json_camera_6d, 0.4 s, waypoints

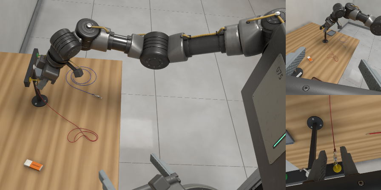R -357 -45 1036, -57 54 62, 4 77 -63, 29. L -26 154 616, -49 -43 76, 87 -19 45, 110. Camera 1800, 12 -63 -77
{"right": {"position": [-0.357, -0.045, 1.036], "rotation": [0.818, 0.341, 0.463, 0.036, 0.773, -0.633], "gripper": 0.029}, "left": {"position": [-0.026, 0.154, 0.616], "rotation": [0.055, -0.881, -0.470, 0.870, -0.188, 0.455], "gripper": 0.110}}

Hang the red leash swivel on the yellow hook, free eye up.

{"right": {"position": [-0.340, -0.045, 1.035], "rotation": [0.818, 0.341, 0.463, 0.036, 0.773, -0.634], "gripper": 0.030}, "left": {"position": [-0.026, 0.153, 0.616], "rotation": [0.055, -0.881, -0.470, 0.870, -0.188, 0.455], "gripper": 0.110}}
